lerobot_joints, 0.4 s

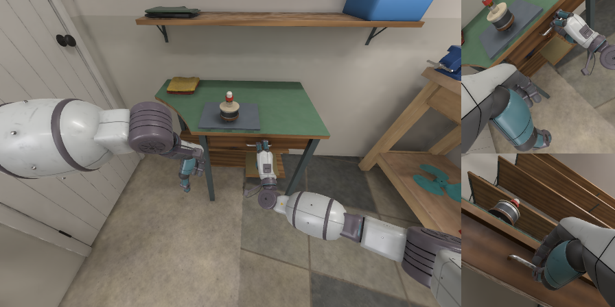R joints 76 37 -82 90 -77 -70 126, 844 -117 671, 97 5 -23, 23 1 97, 4, tips 20 51 151, 30 75 154, 5 76 155. L joints 116 57 -88 133 61 -79 66, 573 139 785, -24 6 -97, -94 22 25, 60, tips 22 -18 153, 30 -98 155, 6 -98 154. Torso joints 287. Base. Head 2 46. Camera 256 3 1237, 69 2 -72, 3 -100 0
{"right_j1.pos": 76.5, "right_j2.pos": 37.5, "right_j3.pos": -81.8, "right_j4.pos": 90.0, "right_j5.pos": -77.3, "right_j6.pos": -69.7, "right_j7.pos": 126.0, "right_grip.pos": 4, "right_thumb_x.pos": 19.8, "right_thumb_y.pos": 50.7, "right_thumb_z.pos": 151.2, "right_index_x.pos": 29.6, "right_index_y.pos": 74.9, "right_index_z.pos": 154.4, "right_middle_x.pos": 5.2, "right_middle_y.pos": 76.3, "right_middle_z.pos": 154.6, "left_j1.pos": 115.5, "left_j2.pos": 56.9, "left_j3.pos": -88.2, "left_j4.pos": 133.5, "left_j5.pos": 60.5, "left_j6.pos": -79.2, "left_j7.pos": 65.5, "left_grip.pos": 50, "left_thumb_x.pos": 21.7, "left_thumb_y.pos": -18.0, "left_thumb_z.pos": 152.8, "left_index_x.pos": 29.9, "left_index_y.pos": -97.9, "left_index_z.pos": 154.6, "left_middle_x.pos": 6.0, "left_middle_y.pos": -98.1, "left_middle_z.pos": 154.2, "t1.pos": 286.9, "forward.pos": 0.0, "left.pos": 0.0, "turn_left.pos": 0.0, "pan.pos": 2.0, "tilt.pos": 46.0}

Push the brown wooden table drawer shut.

{"right_j1.pos": 76.7, "right_j2.pos": 38.0, "right_j3.pos": -82.8, "right_j4.pos": 91.0, "right_j5.pos": -76.9, "right_j6.pos": -70.7, "right_j7.pos": 125.7, "right_grip.pos": 18, "right_thumb_x.pos": 21.0, "right_thumb_y.pos": 37.2, "right_thumb_z.pos": 153.0, "right_index_x.pos": 29.6, "right_index_y.pos": 82.6, "right_index_z.pos": 154.3, "right_middle_x.pos": 6.2, "right_middle_y.pos": 81.3, "right_middle_z.pos": 154.3, "left_j1.pos": 115.5, "left_j2.pos": 56.9, "left_j3.pos": -88.2, "left_j4.pos": 133.5, "left_j5.pos": 60.5, "left_j6.pos": -79.2, "left_j7.pos": 65.6, "left_grip.pos": 50, "left_thumb_x.pos": 21.8, "left_thumb_y.pos": -17.8, "left_thumb_z.pos": 152.8, "left_index_x.pos": 29.9, "left_index_y.pos": -98.1, "left_index_z.pos": 154.6, "left_middle_x.pos": 6.0, "left_middle_y.pos": -98.2, "left_middle_z.pos": 154.1, "t1.pos": 287.3, "forward.pos": 0.1, "left.pos": 0.0, "turn_left.pos": 0.0, "pan.pos": 2.0, "tilt.pos": 46.0}
